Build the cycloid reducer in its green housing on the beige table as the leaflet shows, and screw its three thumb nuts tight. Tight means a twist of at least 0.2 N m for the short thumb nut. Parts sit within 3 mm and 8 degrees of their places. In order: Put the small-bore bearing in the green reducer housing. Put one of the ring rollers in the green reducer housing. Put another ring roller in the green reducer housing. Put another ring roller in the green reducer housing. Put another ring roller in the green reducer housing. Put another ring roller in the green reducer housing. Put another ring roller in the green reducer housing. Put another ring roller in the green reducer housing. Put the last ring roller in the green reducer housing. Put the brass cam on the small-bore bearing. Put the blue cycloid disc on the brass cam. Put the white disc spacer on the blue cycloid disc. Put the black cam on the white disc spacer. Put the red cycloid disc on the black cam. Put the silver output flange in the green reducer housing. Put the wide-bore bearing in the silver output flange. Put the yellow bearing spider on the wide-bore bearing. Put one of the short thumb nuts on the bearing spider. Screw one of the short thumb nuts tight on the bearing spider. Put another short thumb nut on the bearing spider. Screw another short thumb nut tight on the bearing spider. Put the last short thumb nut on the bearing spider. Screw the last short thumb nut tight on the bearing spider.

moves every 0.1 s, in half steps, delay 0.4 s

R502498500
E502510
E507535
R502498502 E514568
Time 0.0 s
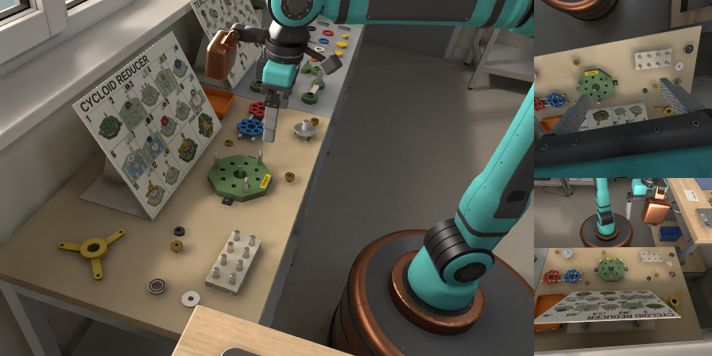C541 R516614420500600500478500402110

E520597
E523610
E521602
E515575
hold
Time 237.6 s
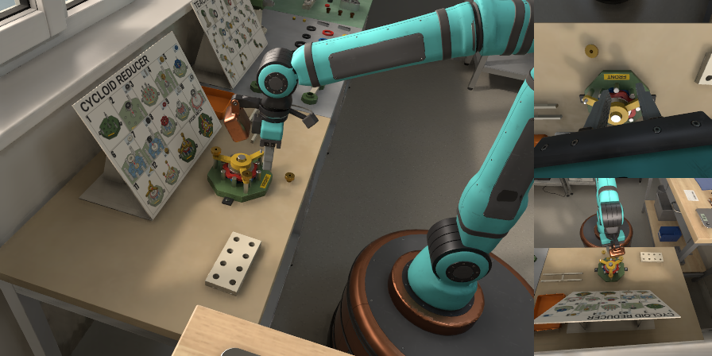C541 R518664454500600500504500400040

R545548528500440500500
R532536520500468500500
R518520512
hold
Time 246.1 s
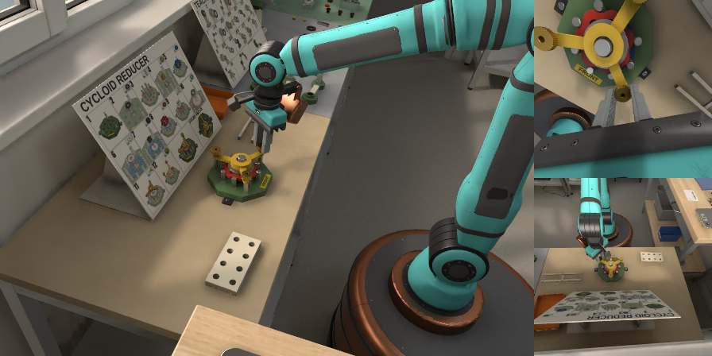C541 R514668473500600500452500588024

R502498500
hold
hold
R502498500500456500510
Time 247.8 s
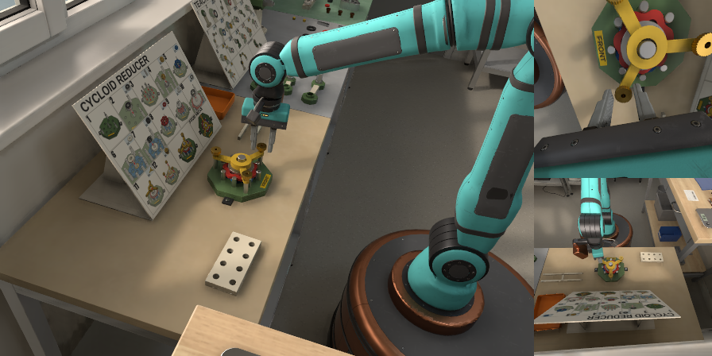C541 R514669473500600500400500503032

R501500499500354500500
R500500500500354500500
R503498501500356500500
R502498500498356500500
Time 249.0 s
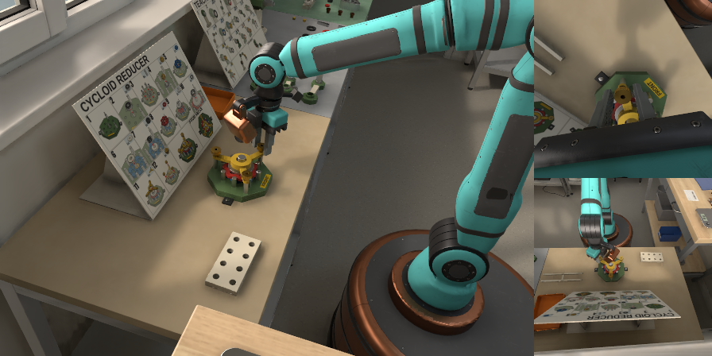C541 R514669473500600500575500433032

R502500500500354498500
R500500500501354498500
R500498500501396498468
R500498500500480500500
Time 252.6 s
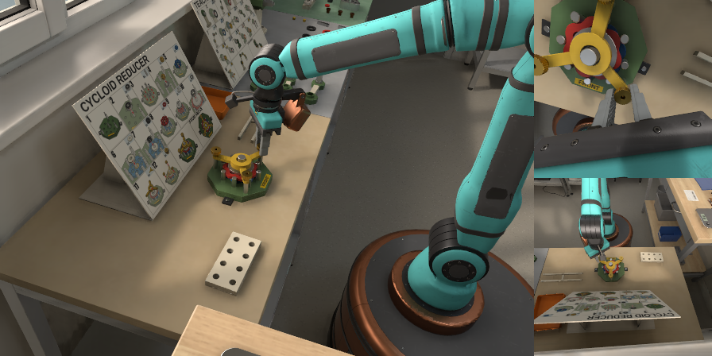C541 R514670473500600500477500597024

hold
R502496500500456500510
R502496500500410500508
R502498500500372500500
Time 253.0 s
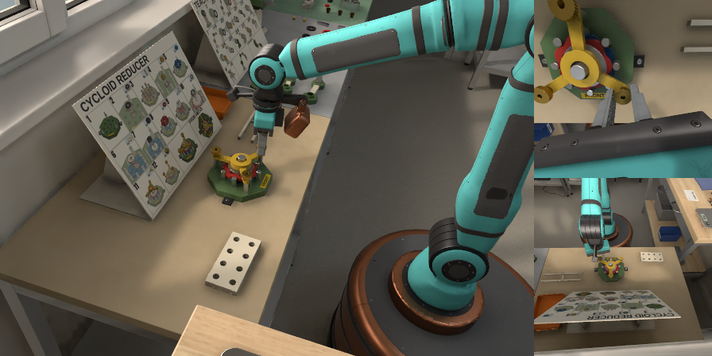C541 R514670473500600500505500600024

R500498498500360500500
R501498498500356500500
R501498498500354500500
R503498500500354500500
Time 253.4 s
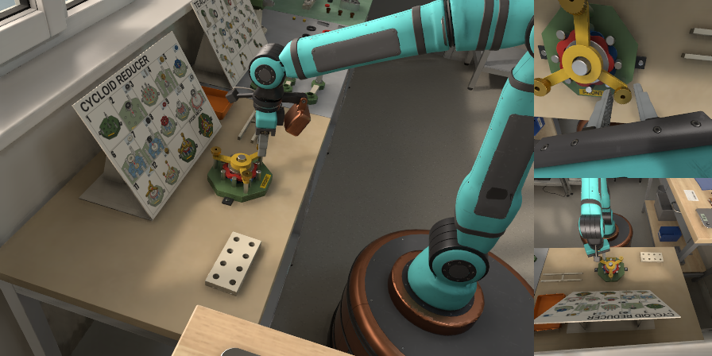C541 R514670473500600500487500599033

R503498500500354500500
R502498499500356500500
R502498500500356500500
R502498498500354500500
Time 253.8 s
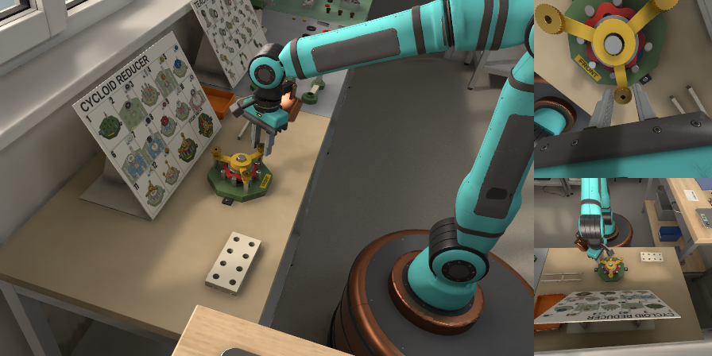C541 R514670473500600500420500560032

R502498500500354502500
R502498501499354502500
R502498501500356500500
R501498499500356500500
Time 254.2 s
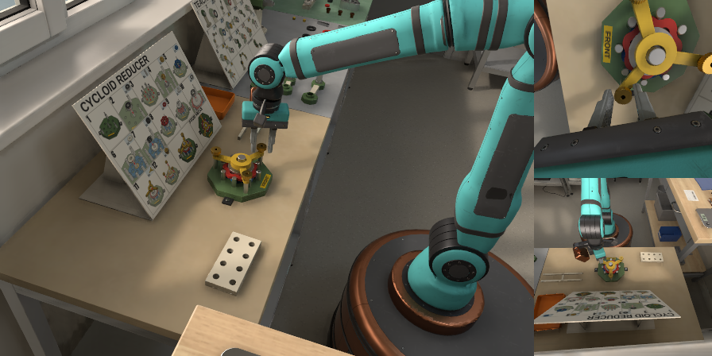C541 R514670473501600500401501483032

R502498499500354500500
R502496499500354500500
R502496500500354500500
R500498500500356500500
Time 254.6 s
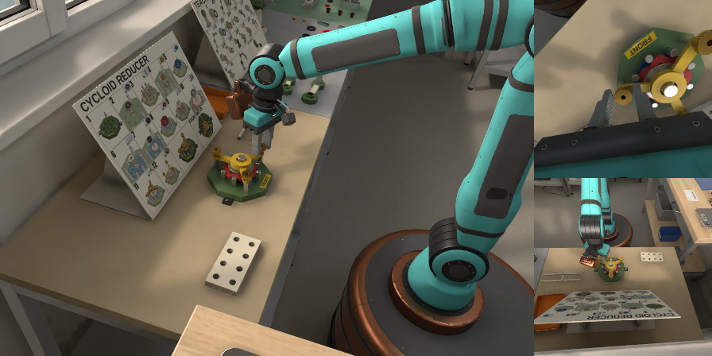C541 R514670473500600500445500417032

R500498500498356500500
R500498500498356499500
R503498500498354499500
R501498499500354500500
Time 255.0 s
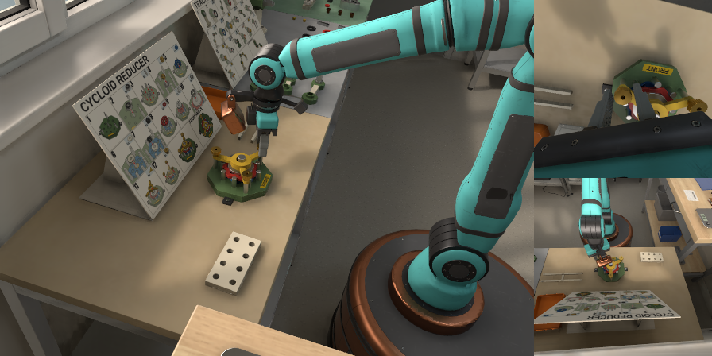C541 R514670473500600501523501403032

R502498499500354500500
R502498499500354500500
R502498500500354500500
R502498500500356500500
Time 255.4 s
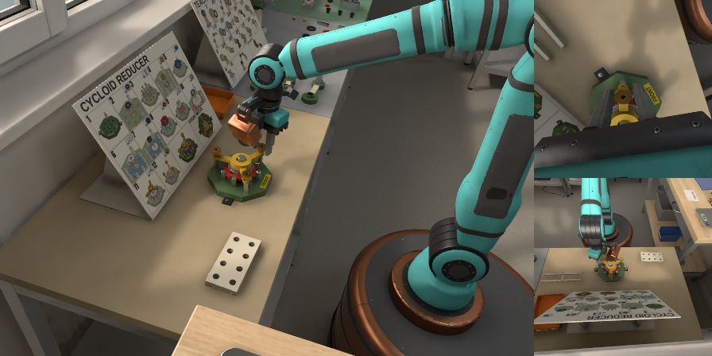C541 R514670473500600500586500450032

R500498500500356500500
R501498498501396498468
R501498498501480498500
R502498499500564500500
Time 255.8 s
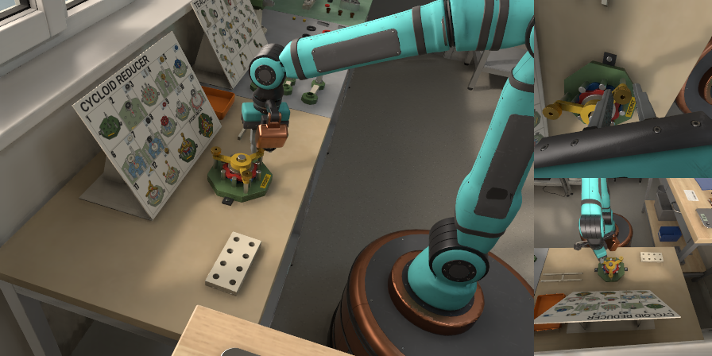C541 R514670473500600500596500529032

R502498499500620500500
R501498499500640500500
R503498499500644500500
R503498499500646500500
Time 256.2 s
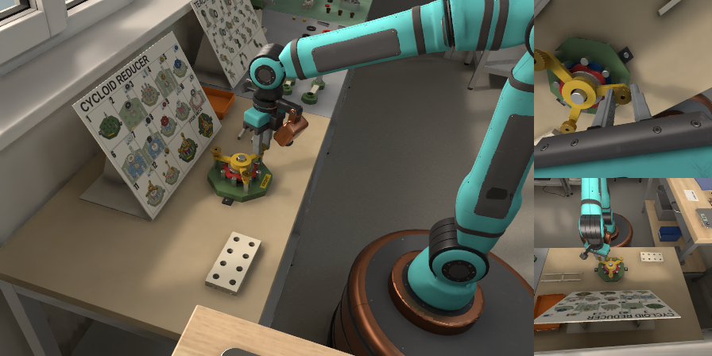C541 R514670473500600500562500578024

R502498500500646502500
R502498500500646502500
R502498500500644502500
R502498499501644502500
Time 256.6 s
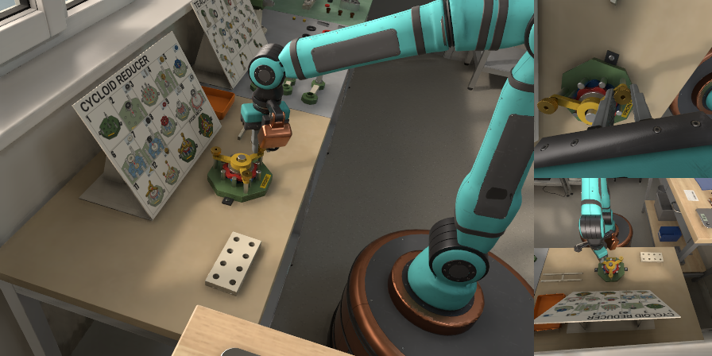C541 R514670473500600500596500530024

R502498499501646502500
R501498499501646501500
R503498499502646501500
R503498499502646501500
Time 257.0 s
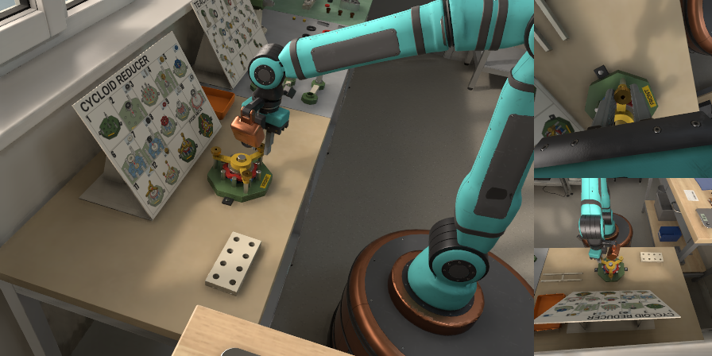C541 R514670473500600500587500451024

R502498500502646500500
R502498500500644500500
R502498499500644500500
R502498499500644500500
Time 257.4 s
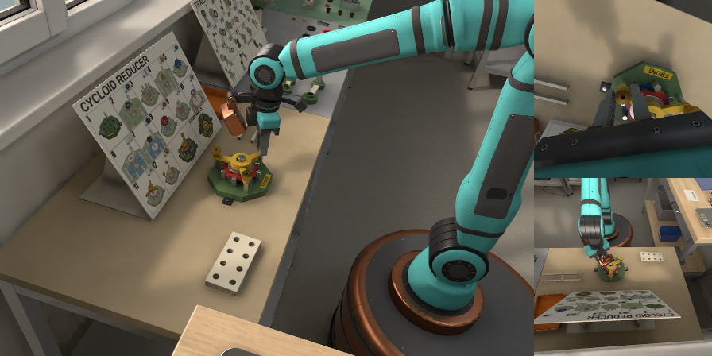C541 R514670473500600500514500401024

R502498499500646500500
R503498500500646500500
R503498499500646500500
R502498499502646501500
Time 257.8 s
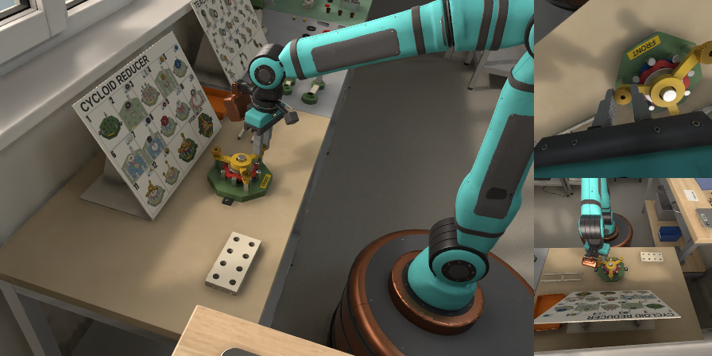C541 R514670473500600500438500422024

R502498500500646500500
R502498500500646500500
R502498499500644500500
R502498499500644500500
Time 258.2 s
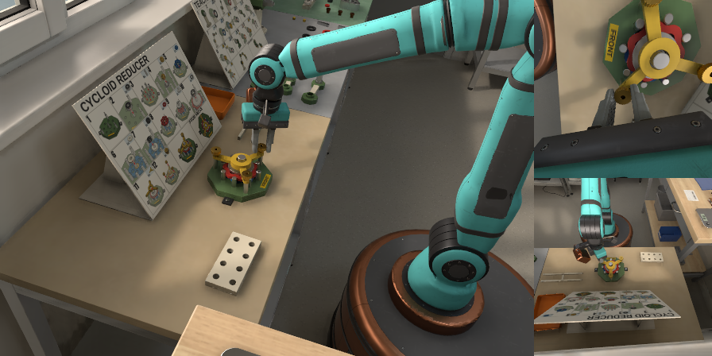C541 R514670473500600500400500492024

R501498499500644500500
R503498500500642500500
R503498499500610500500
R502498500500566500500
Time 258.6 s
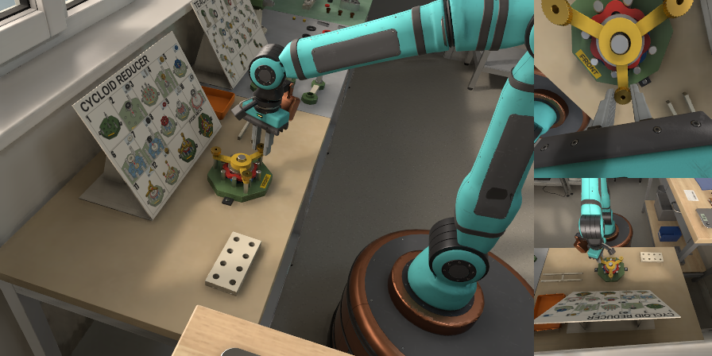C541 R514670473500600500426500567024

hold
hold
hold
hold
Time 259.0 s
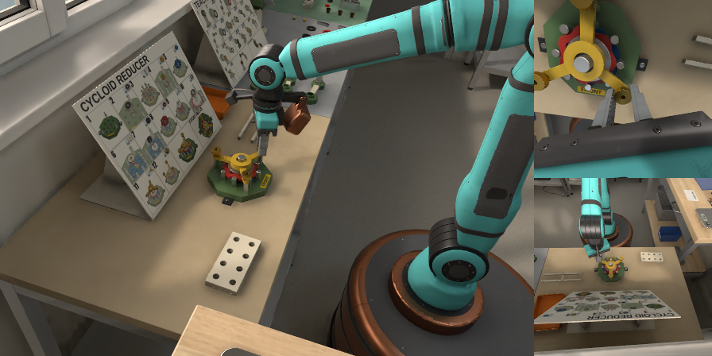C541 R514670473500600500494500600024

R502498500500454500510
R502498500500410500508
R502498500500372500500
R502496498500360500500
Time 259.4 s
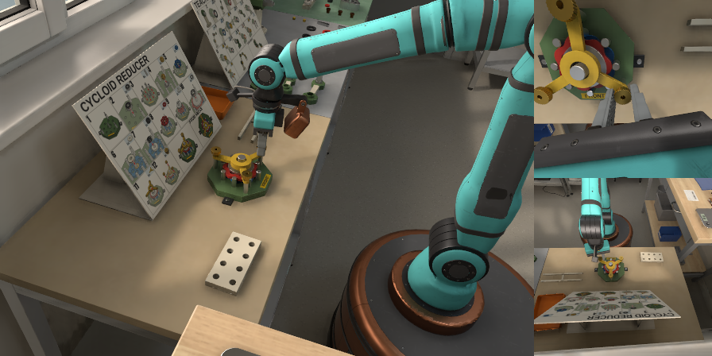C541 R514670473500600500506500600024

R501496498500356500500
R501496498500354500500
R501498498500354500500
R502498499500354500500
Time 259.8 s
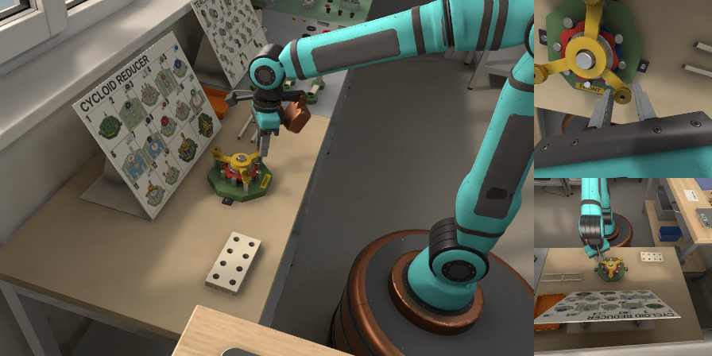C541 R514670473500600500469500595032

R502498499500354500500
R502498500500354500500
R502498500500354500500
R502498500500356500500
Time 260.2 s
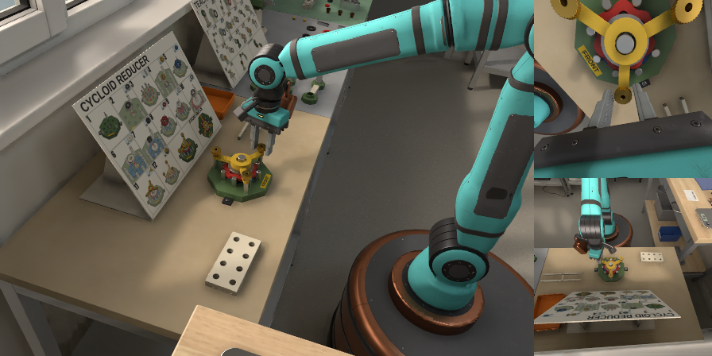C541 R514670473500600500410500543032

R502498501499356502500
R502498501499356502500
R501498499500354500500
R502498499500354500500
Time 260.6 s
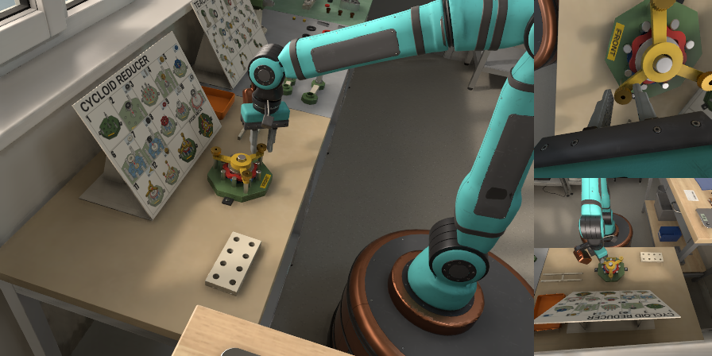C541 R514670473501600500404501473032

R502498499500354500500
R502498500500356500500
R502496500500356500500
R500498500500354500500
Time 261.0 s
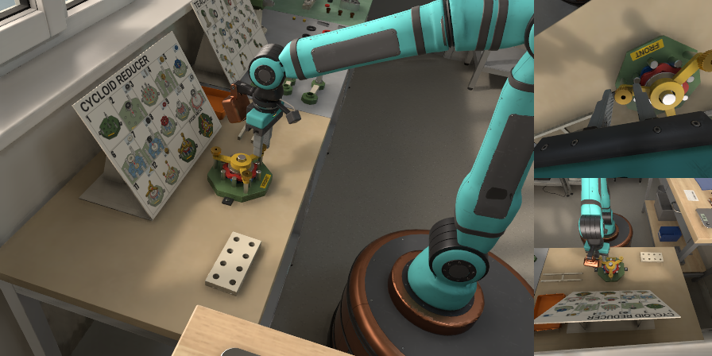C541 R514670473500600500463500407032

R500498500498354499500
R500498500498354499500
R501498499499356499500
R502498499500356500500
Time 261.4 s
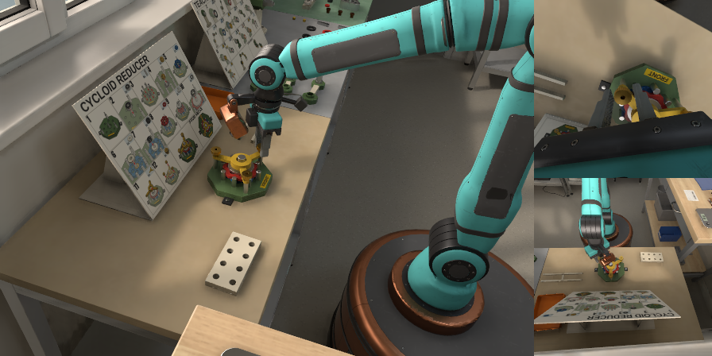C541 R514670473500600501542501409032

R502498499500356500500
R502498500500354500500
R502498500500354500500
R502498499500354500500
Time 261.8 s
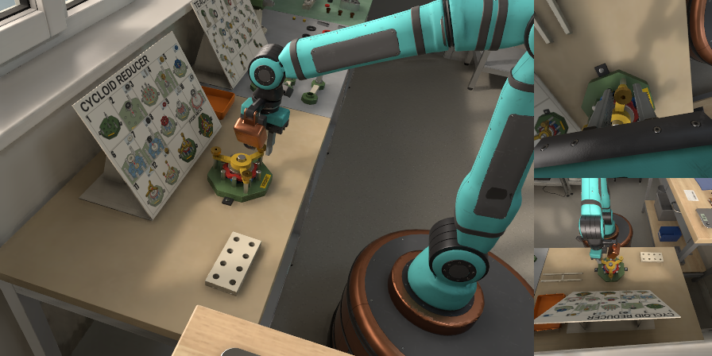C541 R514670473500600500595500469032

R503498499500396500468
R501498498501480498500
R502498499502566499500
R502498499500618500500
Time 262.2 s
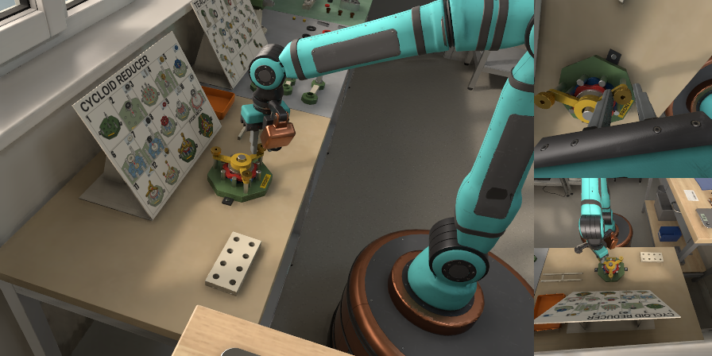C541 R514670473500600500588500547032

R501498499500640500500
R502498501500644500500
R502498501500646500500
R502498500500646500500
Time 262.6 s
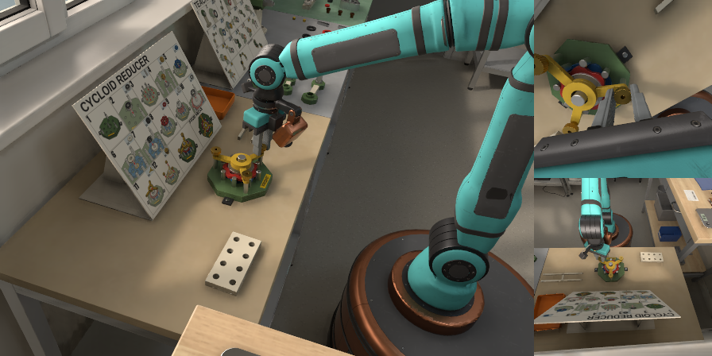C541 R514670473500600500571500571024

R502498500500646502500
R502498500500644502500
R502498499501644502500
R503498500501646502500
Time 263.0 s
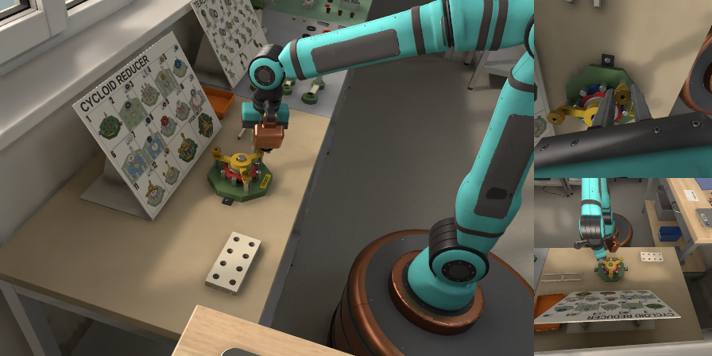C541 R514670473500600500600500500024

R503498500501646501500
R503498499502646501500
R503498499502646501500
R502498500500646500500
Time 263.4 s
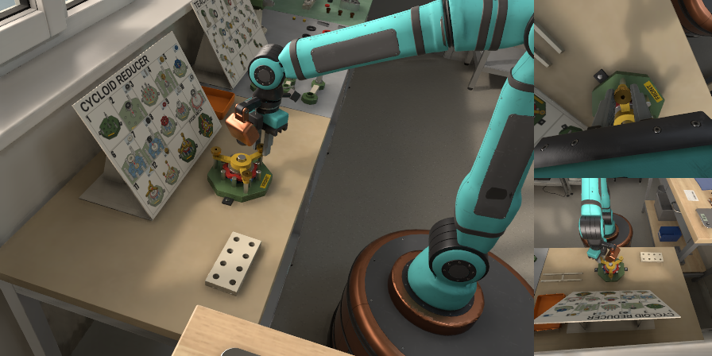C541 R514670473500600500568500427024

R502498500500644500500
R502498499500644500500
R502498499500644500500
R502498499500646500500
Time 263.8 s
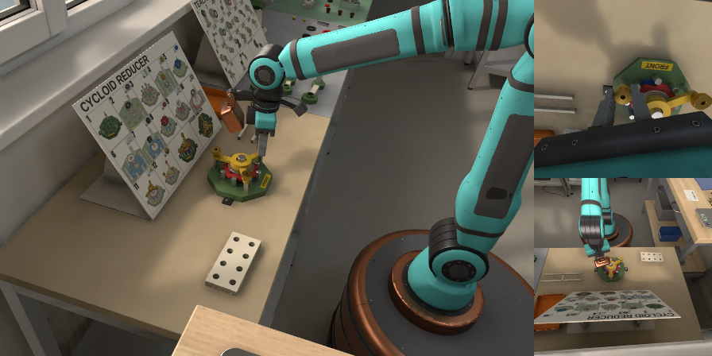C541 R514670473500600500493500400024

R503498500500646500500
R503498499500646500500
R502498499500646500500
R502498498500646500500
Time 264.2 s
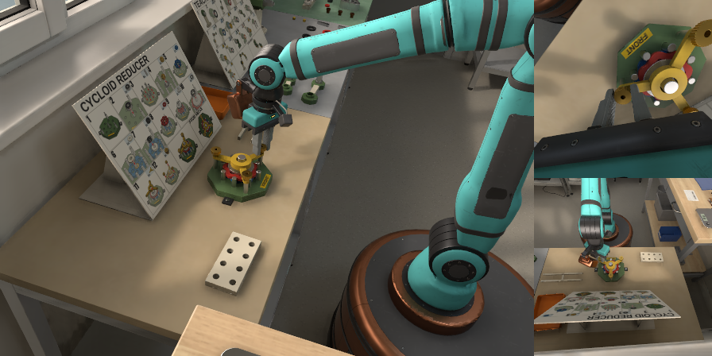C541 R514670473500600500423500436024

R502498498500646500500
R502498499500644500500
R502498499500644500500
R501498499500644500500
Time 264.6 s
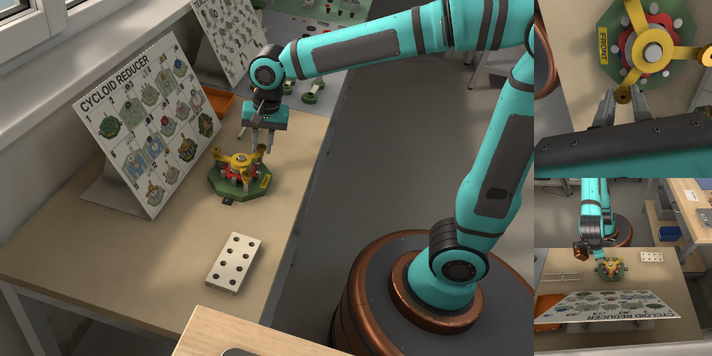C541 R514671473500600500401500512024

R501498498500642500500
R501498498500610500500
R502498499500566500500
hold
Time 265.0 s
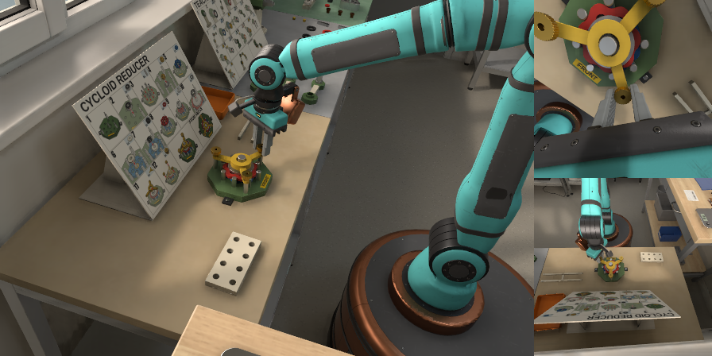C541 R514671473500600500441500581024

hold
hold
hold
R502496500500454500510
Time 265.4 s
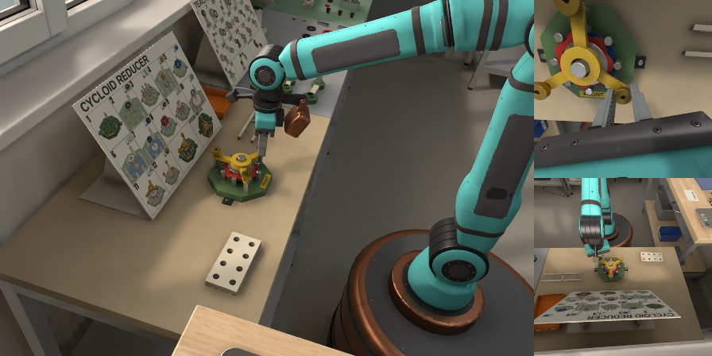C541 R514671473500600500502500600024

R502496500500406500508
R502498500500368500500
R500498500500354500500
R500498500500352500500
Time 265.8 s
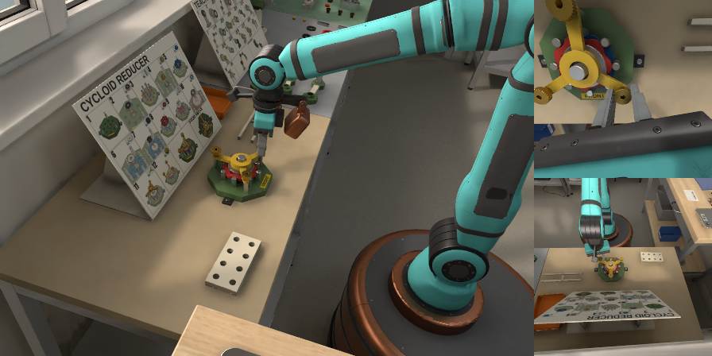C541 R514671473500600500506500600024

R501498498500352500500
R501498499500352500500
R502498499501350502500
R502498499501350502500
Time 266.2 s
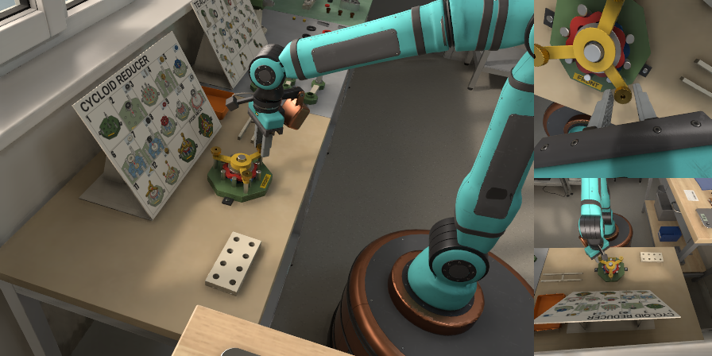C541 R514670473500600500458500591032

R502496500500350500500
R502496500500352500500
R502498500500352500500
R502498501500350500500
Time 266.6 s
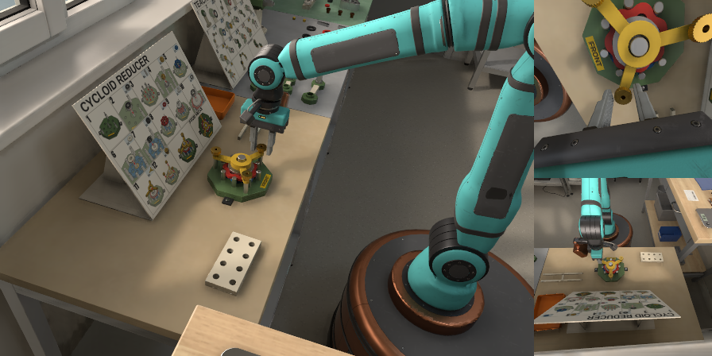C541 R514671473500600500402500520032

R503498500500366500468
R501498499500444500500
R502498499500534500500
R502498499501606502500
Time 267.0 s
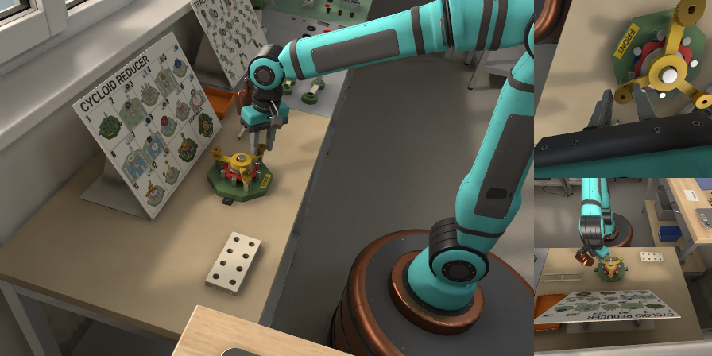C541 R514670473500600500414501449032

R502498499501638502500
R502498499501648502500
R503498500500648500500
R502498501500648500500
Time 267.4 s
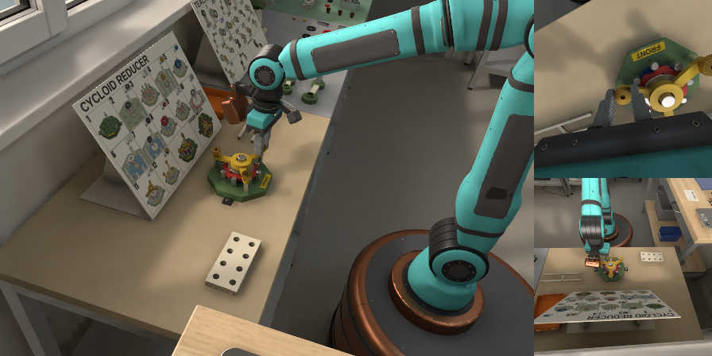C541 R514670473500600501453501412024

R502498501499648502500
R502498500500650502500
R502498500500650502500
R502498499500650500500
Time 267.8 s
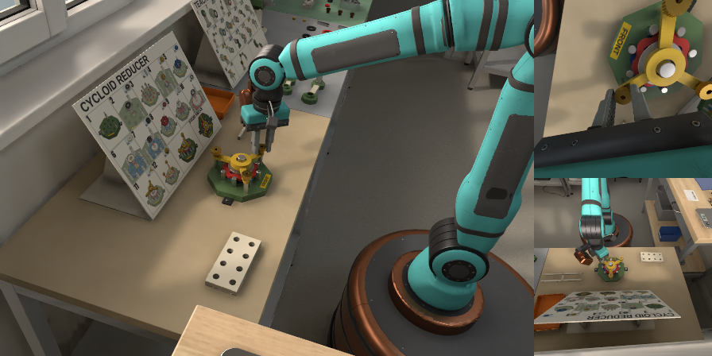C541 R514671473500600501404500471024

R502498499500648500500
R503498500500648500500
R503498499500642500500
R503498499500604500500
